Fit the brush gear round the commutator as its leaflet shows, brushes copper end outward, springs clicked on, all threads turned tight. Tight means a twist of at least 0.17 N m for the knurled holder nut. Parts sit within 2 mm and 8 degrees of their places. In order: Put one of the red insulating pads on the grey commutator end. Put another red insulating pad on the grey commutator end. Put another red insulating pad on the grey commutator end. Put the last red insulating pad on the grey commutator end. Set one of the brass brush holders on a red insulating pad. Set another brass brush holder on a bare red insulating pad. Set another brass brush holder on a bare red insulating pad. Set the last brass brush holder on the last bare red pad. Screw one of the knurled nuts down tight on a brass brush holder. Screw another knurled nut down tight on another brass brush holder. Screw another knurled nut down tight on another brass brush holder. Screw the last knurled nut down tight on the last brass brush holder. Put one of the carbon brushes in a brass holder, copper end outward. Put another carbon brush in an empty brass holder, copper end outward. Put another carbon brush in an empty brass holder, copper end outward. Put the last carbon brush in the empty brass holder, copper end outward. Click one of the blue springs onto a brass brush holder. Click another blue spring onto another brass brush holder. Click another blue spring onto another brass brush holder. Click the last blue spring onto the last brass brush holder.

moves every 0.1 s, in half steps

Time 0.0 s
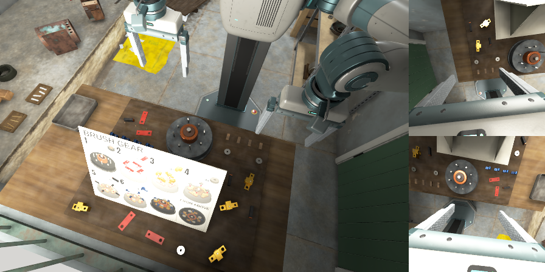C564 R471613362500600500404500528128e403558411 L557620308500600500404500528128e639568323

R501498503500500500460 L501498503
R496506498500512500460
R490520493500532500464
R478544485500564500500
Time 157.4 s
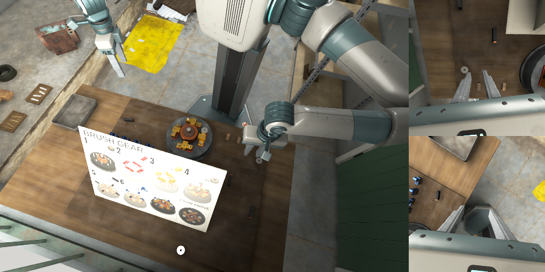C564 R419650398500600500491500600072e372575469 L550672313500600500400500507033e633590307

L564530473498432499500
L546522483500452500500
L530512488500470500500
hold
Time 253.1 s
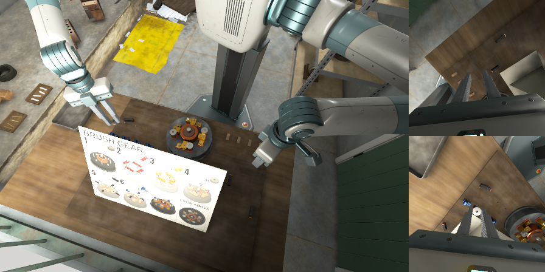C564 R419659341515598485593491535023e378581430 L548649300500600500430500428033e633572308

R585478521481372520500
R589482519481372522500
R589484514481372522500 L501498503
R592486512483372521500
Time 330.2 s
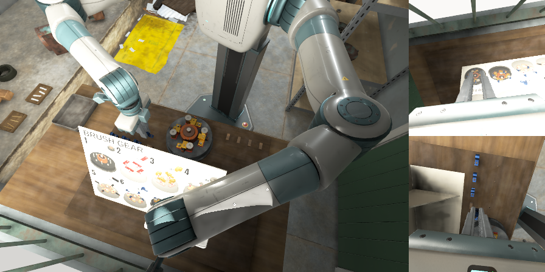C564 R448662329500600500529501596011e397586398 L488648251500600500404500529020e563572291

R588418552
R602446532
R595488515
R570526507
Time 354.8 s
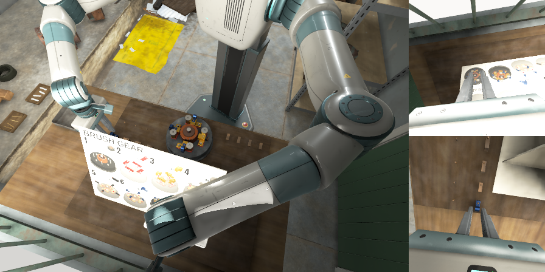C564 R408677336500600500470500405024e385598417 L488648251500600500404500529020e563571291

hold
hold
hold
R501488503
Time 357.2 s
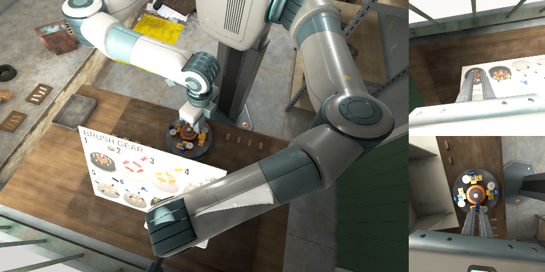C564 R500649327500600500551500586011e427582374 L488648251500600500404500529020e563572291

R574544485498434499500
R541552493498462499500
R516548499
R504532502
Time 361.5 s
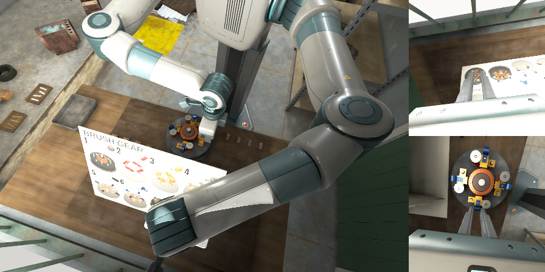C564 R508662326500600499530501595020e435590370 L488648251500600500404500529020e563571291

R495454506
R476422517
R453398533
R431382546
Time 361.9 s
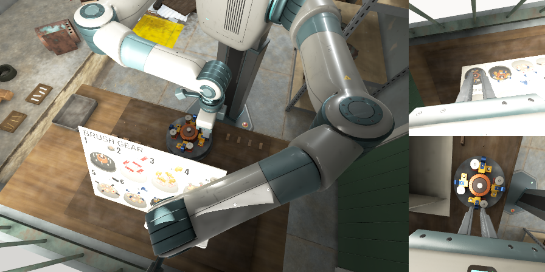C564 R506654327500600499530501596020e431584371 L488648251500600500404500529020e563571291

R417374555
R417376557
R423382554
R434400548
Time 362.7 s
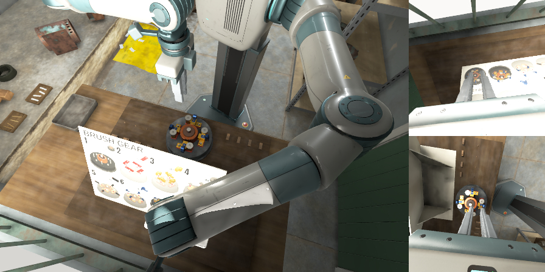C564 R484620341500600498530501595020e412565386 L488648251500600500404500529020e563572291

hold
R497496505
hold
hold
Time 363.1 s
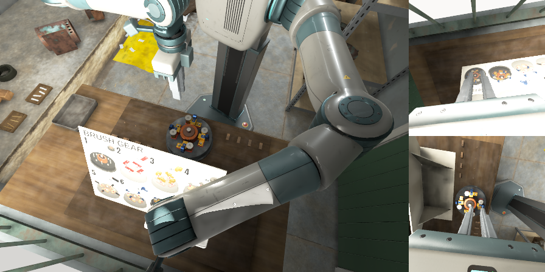C564 R482618342500600500530500596020e411564386 L488648251500600500404500529020e563572291

hold
hold
hold
hold
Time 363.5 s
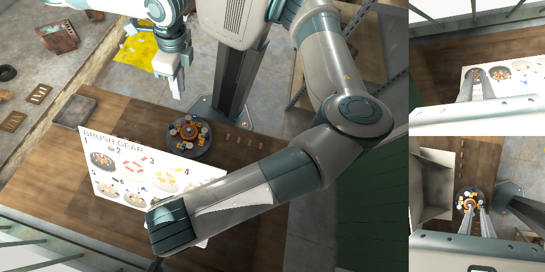C564 R482618342500600500530500596020e411564386 L488648251500600500404500529020e563572291

hold
hold
hold
hold
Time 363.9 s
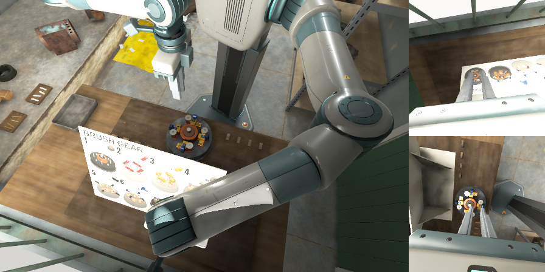C564 R482618342500600500530500596020e411564386 L488648251500600500404500529020e563572291

done
